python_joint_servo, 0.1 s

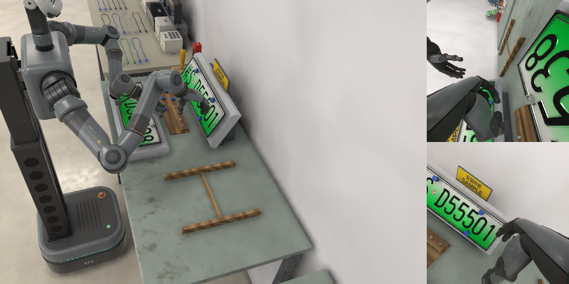R joints 25 56 -11 126 50 -90 44, 560 -250 266, 1 9 -100, 100 1 1, 80, tips 17 -2 124, 28 95 125, 6 95 125, -17 95 121. L joints 61 43 -93 125 -6 -63 46, 473 -72 126, 64 11 -76, -36 91 -18, 7, tips 17 -30 107, 25 -63 109, 6 -44 74, -13 -40 66. Torso joints 721. Base. Camera 129 -1348 1209, 33 65 -69, 92 -37 9
right.servo_j([0.443, 0.984, -0.186, 2.197, 0.872, -1.562, 0.769])
right.gripper.move(0.080)
right.move_thumb(0.017, -0.002, 0.124)
right.move_index(0.028, 0.095, 0.125)
right.move_middle(0.006, 0.095, 0.125)
right.move_ring(-0.017, 0.095, 0.121)
left.servo_j([1.069, 0.747, -1.624, 2.174, -0.107, -1.095, 0.803])
left.gripper.move(0.007)
left.move_thumb(0.017, -0.030, 0.107)
left.move_index(0.025, -0.063, 0.109)
left.move_middle(0.006, -0.044, 0.074)
left.move_ring(-0.013, -0.040, 0.066)
torso.move(0.721)
base.move(0.000, 0.000, 0.000)

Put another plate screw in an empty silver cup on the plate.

right.servo_j([0.443, 0.984, -0.187, 2.197, 0.872, -1.563, 0.769])
right.move_ring(-0.016, 0.095, 0.121)
left.servo_j([1.141, 0.839, -1.595, 2.164, 0.127, -0.861, 0.702])
left.move_thumb(0.017, -0.030, 0.108)
left.move_index(0.025, -0.064, 0.109)
left.move_ring(-0.013, -0.040, 0.067)
